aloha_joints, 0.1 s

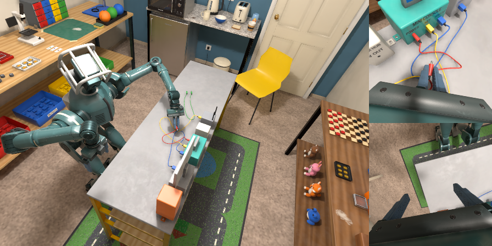R joints -5 124 31 106 -50 101 -148, 339 -340 262, 0 0 -100, 0 100 0, 110. L joints 120 55 -124 104 -68 42 -13, 527 190 78, 36 -46 -81, -79 -62 0, 11. Torso joints 246. Base. Camera 845 -765 1160, -19 67 -72, 92 38 11
[2.086, 0.954, -2.163, 1.817, -1.185, 0.733, -0.228, 0.10, -0.081, 2.165, 0.545, 1.858, -0.866, 1.758, -2.591, 1.00, 0.246, 0.000, 0.000, 0.000]

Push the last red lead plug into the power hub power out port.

[2.104, 0.959, -2.174, 1.861, -1.480, 0.728, 0.271, 0.00, -0.081, 2.165, 0.546, 1.856, -0.865, 1.759, -2.592, 1.00, 0.245, 0.000, 0.000, 0.000]
